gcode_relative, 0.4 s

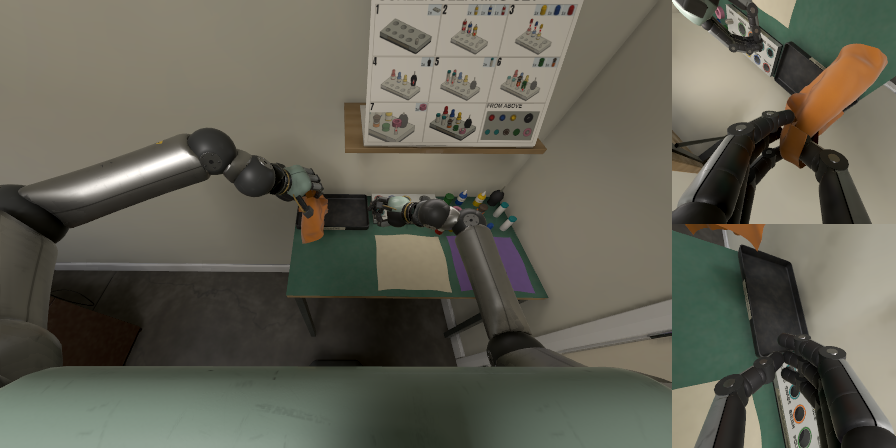R 629 -136 160, 58 48 -66, 80 -15 59, 0, tips 0 -9 144, 23 2 146, 0 6 147, -23 2 146. L 591 66 305, 57 -38 -73, -24 78 -58, 0, tips 0 6 145, 23 2 145, 0 -8 149, -23 2 145. Base. Head 0 54. Camera 128 0 786, 58 0 -81, 0 -100 0

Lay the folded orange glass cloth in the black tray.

T1 G91 G1 X-11.8 Y-1.3 Z7.6 A3.1 B1.1 C-0.5 S0.0
T2 G91 G1 X-3.2 Y-1.1 Z0.6 A-8.9 B8.7 C6.6 S0.0
